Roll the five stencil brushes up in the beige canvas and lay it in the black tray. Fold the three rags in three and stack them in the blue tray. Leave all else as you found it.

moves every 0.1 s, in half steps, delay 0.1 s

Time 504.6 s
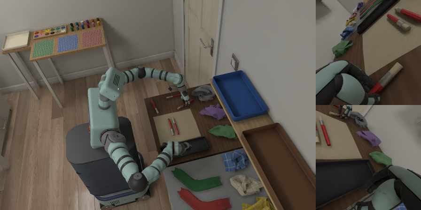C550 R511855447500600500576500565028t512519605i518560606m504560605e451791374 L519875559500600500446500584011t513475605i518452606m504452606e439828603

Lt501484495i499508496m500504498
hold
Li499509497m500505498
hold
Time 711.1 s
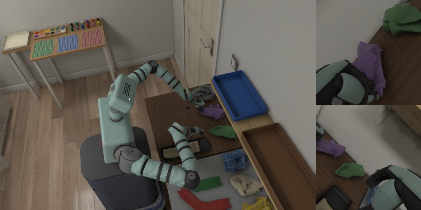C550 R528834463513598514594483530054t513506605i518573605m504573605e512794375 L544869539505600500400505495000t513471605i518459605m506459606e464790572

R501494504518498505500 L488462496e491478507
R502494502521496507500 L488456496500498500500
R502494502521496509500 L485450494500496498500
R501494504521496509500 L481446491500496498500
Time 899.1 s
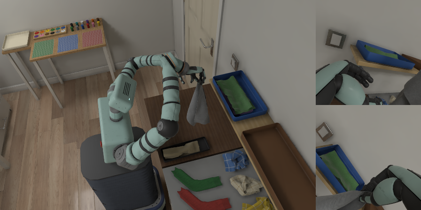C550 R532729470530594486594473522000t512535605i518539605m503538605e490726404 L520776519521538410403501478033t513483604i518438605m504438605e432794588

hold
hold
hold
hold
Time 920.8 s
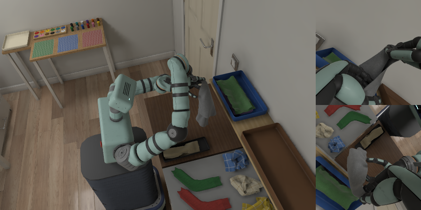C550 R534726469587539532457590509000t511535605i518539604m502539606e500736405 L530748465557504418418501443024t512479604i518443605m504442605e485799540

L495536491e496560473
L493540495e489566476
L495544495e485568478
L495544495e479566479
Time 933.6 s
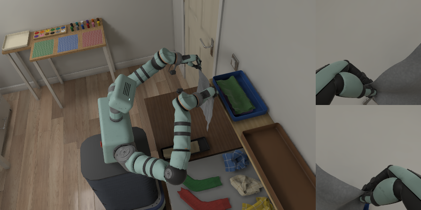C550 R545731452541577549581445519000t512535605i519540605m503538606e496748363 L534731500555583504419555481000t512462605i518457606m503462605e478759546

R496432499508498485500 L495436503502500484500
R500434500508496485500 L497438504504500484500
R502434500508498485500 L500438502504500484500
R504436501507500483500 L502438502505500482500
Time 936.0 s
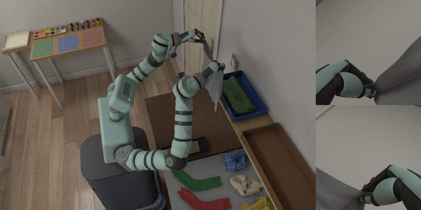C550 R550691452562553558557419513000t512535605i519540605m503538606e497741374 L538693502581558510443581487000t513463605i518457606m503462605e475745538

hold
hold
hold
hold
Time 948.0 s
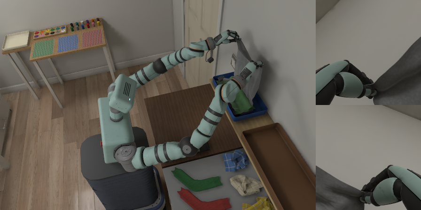C550 R592697459575532557534406507000t512535605i519540605m503538606e511757399 L580699509593535512466594492000t513463605i518457606m504463604e481753532

R476500497498500512500 L476500497498500512500
R478502497496498512500 L478502497496500512500
R476506497496498514500 L478506497496500514500
R474510496496500514500 L474510496498500516500
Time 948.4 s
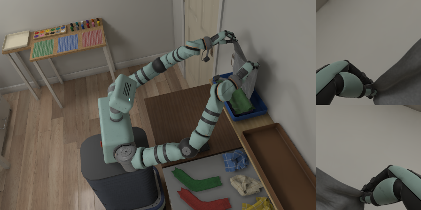C550 R587698458572539557542410509000t512535605i519540605m503538606e511757396 L575700508590543512458590491000t513463605i518457606m504463604e481752533

R472512496496500514500 L472512496498500514500
R470516496496500516500 L472516496496500514500
R472516496496500516500 L472518496496500516500
R474516498496500514500 L472518496496498516500
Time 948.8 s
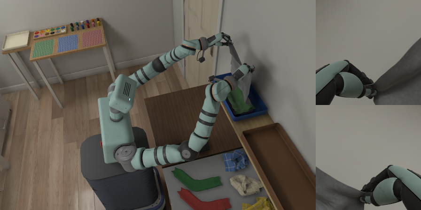C550 R582702457567549556552415512000t512535605i519540605m503538606e511757393 L570704507585552510449585489000t513463605i518457606m504463604e481753535

R474518498496500514500 L474516498496498514500
R474518496498500514500 L476516499498500514500
R476518497498500512500 L476518497498500512500
R478518497497500510500 L478518497497500510500
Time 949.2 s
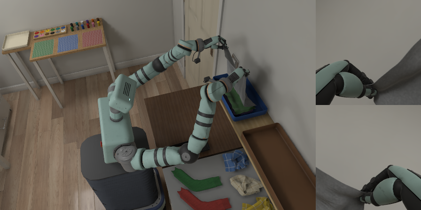C550 R577707456562556555560421513000t512535605i519540605m503538606e511758390 L565709506578562509440579487000t513463605i518457606m504463604e481754536

R478518497497500510500 L478518499497500510500
R478518497496498512500 L478518497498500512500
R478518499496498512500e504508499 L478520497498500512500
R478520499499500510500e506518503 L480520497497500510500
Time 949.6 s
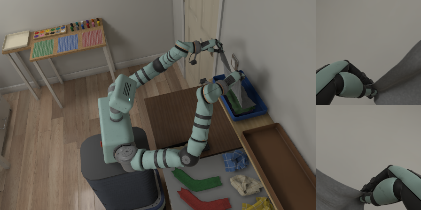C550 R573712455557562553566426515000t512535605i519540605m503538606e511759387 L560714506573568508434574485000t513463605i518456606m504463604e481756537

R480520499499500510500e506516501 L482520499497500510500e498506512
R488512500 L488512500e499504508
L492502501
L494498499500500502500
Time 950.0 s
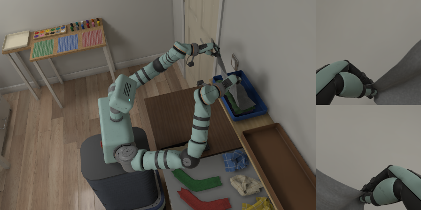C550 R569716455553566553571431516000t512535605i519540605m503538606e512762386 L557718505569572507430569484000t513463605i518456606m504463604e481757539

R496498499500500502500
hold
hold
hold
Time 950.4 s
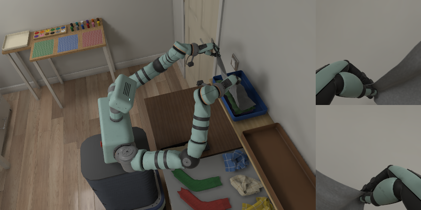C550 R569716455552567553571432516000t512535605i519540605m503538606e511762386 L557718505568573507429568484000t513463605i518456606m504463604e481757539

hold
hold
L498496500
hold
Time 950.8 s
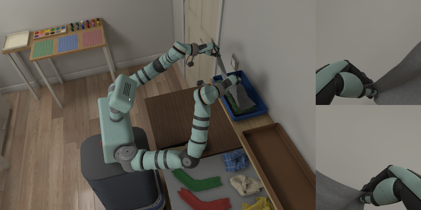C550 R569716455552567553571432516000t512535605i519540605m503538606e511762386 L557718505568573507429568484000t513463605i518456606m504463604e481757539

hold
hold
hold
R490496499 L490496499
R484494498 L484496498500500502500
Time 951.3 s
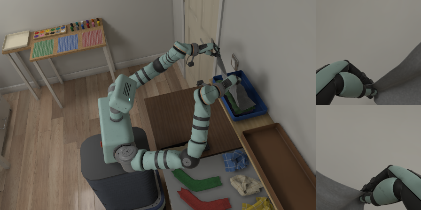C550 R569716455552567553571432516000t512535605i519540605m503538606e511762386 L557718505568573507429568484000t513463605i518456606m504463604e481757539

R480494497500500502500 L480496497
R480496495 L482496497500500502500
L488496498
R496496499500500502500
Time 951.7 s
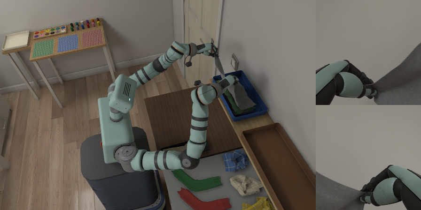C550 R566716454552567553572432516000t512535605i519540605m503538606e511761385 L554718504567574507428567484000t513463605i518456606m504463604e481757539

R498496502
hold
hold
hold
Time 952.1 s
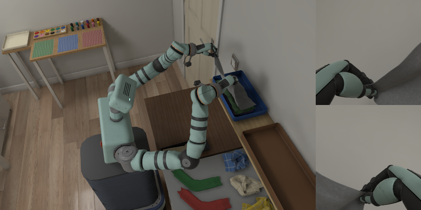C550 R566716454551568553572433516000t512535605i519540605m503538606e511761385 L554718504567574507428567484000t513463605i518456606m504463604e481757539

hold
hold
R502504502 L502504502
R507510505500500502500 L507510505500500502500
R511512506 L511512506
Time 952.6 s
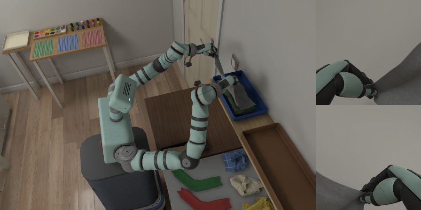C550 R567717455551568553573433516000t512535605i519540605m503538606e511762385 L555719504567574507427567484000t513463605i518457606m504463604e481758539

R511512506498500502500 L513512506500500502500
R515512506498500502500 L515514506499500504500
R517514507500500502500 L517514507
R521516507499502504500 L521516509500500502500
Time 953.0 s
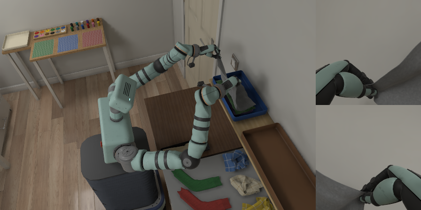C550 R570720456550569552573434517000t512535605i519540605m503538606e512763386 L559722506565576506426565484000t513463605i518456606m504463604e482759539

R525516508 L525516510498500502500
R527516510500500502500 L525516508498500502500
R527516510 L527518510500500502500
R529518510 L529518510
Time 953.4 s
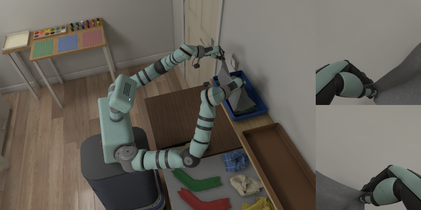C550 R577725457548571552575436517000t512535605i519540605m503538606e513765389 L565727507564577506425564483000t513463605i518456606m504463604e482761538

R531518511 L531518511
R533518511500500498500 L533518511500500498500
R535520511 L533520511501500496500
R535520511500500498500 L533520511
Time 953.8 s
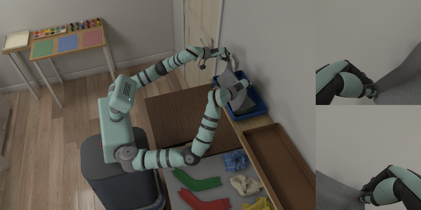C550 R586730460549570552575436517000t512535605i519540605m503538606e514767393 L574732510564576506425564483000t513463605i518456606m504463604e484763537

R533520511501500496500 L533518511501500496500
R529520510 L531518511
R527520510 L529520510
R525518508502502498500 L525520510500498498500
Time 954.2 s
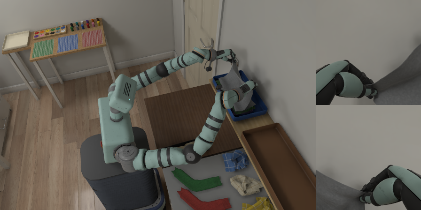C550 R593735462550570552574435517000t512535605i519540605m503538606e515769396 L581736512566575506426566484000t513463605i518456606m504463604e484765536

R523518507503502496500 L521520507
R519520509 L519520507500500498500
R517520507500500498500 L517520507
R517520507 L515520508501500496500
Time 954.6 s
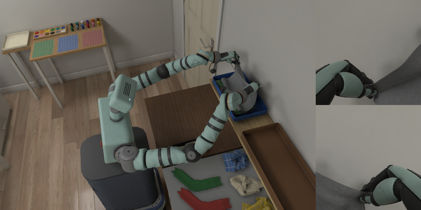C550 R599740464551568552573433516000t512535605i519540605m503538606e515772399 L587742514566575507427566483000t513463605i518456606m504463604e486767534

R513518506500500498500 L513518506
R506510503 L505510505
R498502500 L498502500
hold
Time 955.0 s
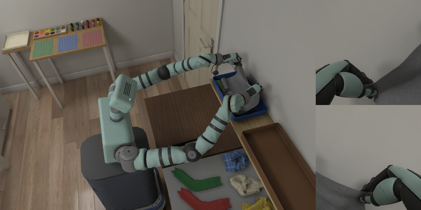C550 R602744465552568552572433516000t512535605i519540605m503538606e516773400 L590745515567574507428567484000t513463605i518457606m504463604e486769534

hold
hold
hold
R490506501497500508500 L490506501499500508500
R482514497496500516500 L482514497496500516500
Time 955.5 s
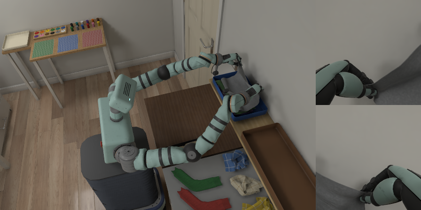C550 R601744465551568552573433516000t512535605i519540605m503538606e516773400 L589745514567574507427567483000t513463605i518456606m504463604e486769534

R478516497495500520500 L480516497495500520500
R476516497495500520500 L480516497495500520500
R478516497495500520500 L478516497495500520500e499492496
R478516497495500520500 L478516497495500520500e499490496
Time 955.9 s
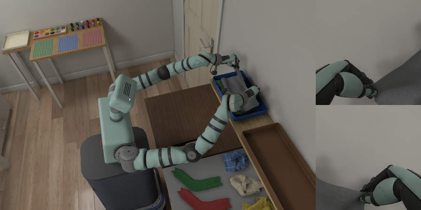C550 R598748464542576550580443518000t512535605i519540605m503538606e516773399 L586749514557582504420557482000t513463605i518456606m504463604e486768534

R478516497495500520500 L480514497497500520500
R478514497495500518500 L480512497497500518500
R479514495496500516500 L479512495496500516500
R479514495496500516500 L479512495496500516500
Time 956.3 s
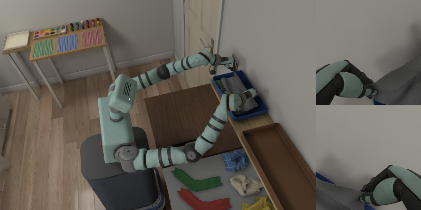C550 R593753463530583547588457520000t512535605i519540605m503538606e515772398 L582754513544590502412543480000t513463605i518456606m504463604e486767533

R477514495498500516500 L478512497496500516500
R476512497498500514500 L478510497496500514500
R478512497496498514500 L476510497498500514500
R479512495496498516500 L476512497498500516500
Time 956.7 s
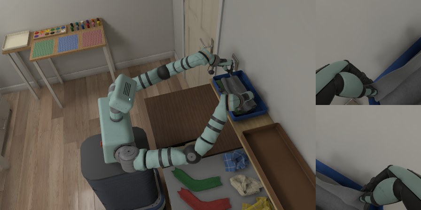C550 R589756462522586546592466520000t512535605i519540605m503538606e515773397 L578757512535594499408534479000t513463605i518456606m504463604e486767533

R477510495496500516500 L478512497496500516500
R477510495496500514500 L478510497496500514500
R477510495496500514500 L476508497498500514500
R478510497496500514500 L478508497498500514500
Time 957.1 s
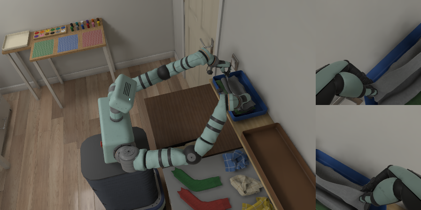C550 R584759461512589543595477522000t512535605i519540605m503538606e515772396 L573760511524597497405523479000t513463605i518456606m504463604e486767533

R484504498 L484504498
R492500499499500504500 L492498499499500504500
hold
L496498499
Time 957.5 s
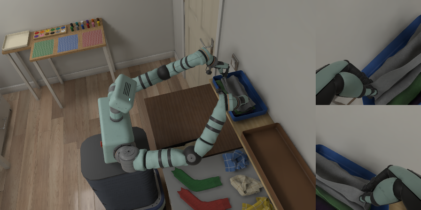C550 R581761460506591542596484522000t512535605i519540605m503538606e515772396 L571762511517598496404516478000t513463605i518456606m504463604e486767532

R498494502500500498500 L496496499500500498500
R506488503501500494500 L504490503501500492500
R512480504502500488500 L510482503502500488500
R515478506504500484500 L514480504502500486500
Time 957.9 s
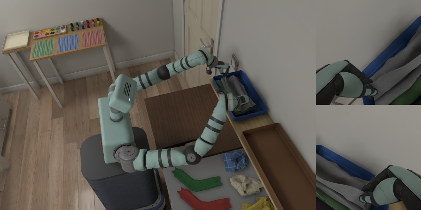C550 R582761460507590542596482522000t512535605i519540605m503538606e515772396 L572761511520598496404519478000t513463605i518456606m504463604e486767532

R517478507504500484500 L516480504504500484500
R518480505504500484500 L515480506504500484500
R518480505504500484500 L515480506502500484500
R521480505505502482500 L519482507503500482500
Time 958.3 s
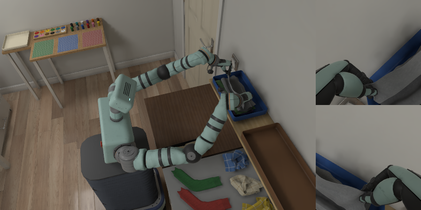C550 R588756462518587545593469522000t512535605i519540605m503538606e515771398 L577756512532595499407531479000t513463605i518456606m504464604e486766532

R523480505505502480500 L521484507505500480500
R521484507505500480500 L520486505505500479500
R513488506505500482500 L514488504505500480500
R504496503501500492500 L504496503501500492500
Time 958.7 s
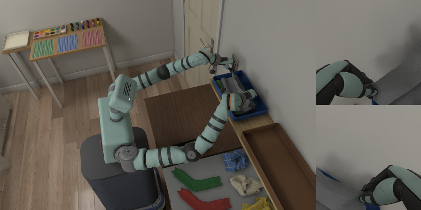C550 R594753463530583547588456520000t512535605i519540605m503538606e515772399 L582753513545589502412544481000t513463605i518456606m504464604e486767533

R496502499499500504500 L494504499497500506500
R490510499499500510500 L488510498496500512500
R486514496496500512500 L486514498498500512500
R484516496496500512500 L484516498498500512500
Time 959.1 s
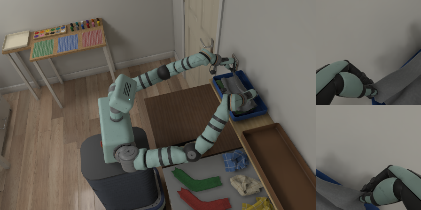C550 R593754463528584547589459520000t512535605i519540605m503538606e515772399 L582755513541591501411541480000t513463605i518456606m504464604e486767532

R484516498498500512500 L484516498496500512500
R482516497498500514500 L482514497496500512500
R480514497496500514500 L480514497498500514500
R480514495496500514500 L479514495496500516500
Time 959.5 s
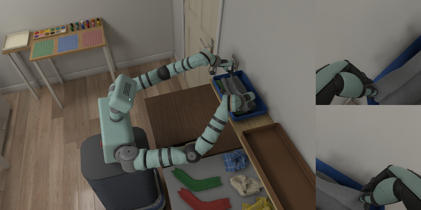C550 R590759462520587545592468521000t512535605i519540605m503538606e516773398 L579759512533594499408532479000t513463605i518456606m504464604e486768532

R479514495496500516500 L479512495496500516500
R478512497496500516500 L480512497498500516500
R482510497496500514500 L482512497498500514500
R484508498496500512500 L482510497496500512500
